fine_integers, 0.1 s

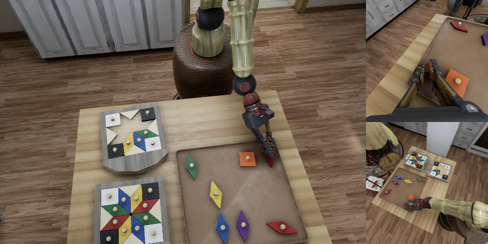R 626 278 44, 53 47 -70, 67 -74 0, 13. Base. Camera 1160 16 1025, -54 -7 -84, -11 99 -1
62568,27830,4427,-24931,-9591,-10434,1254,0,0,0

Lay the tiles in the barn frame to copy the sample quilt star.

62598,27621,4443,-24914,-9582,-10434,0,4,5,1
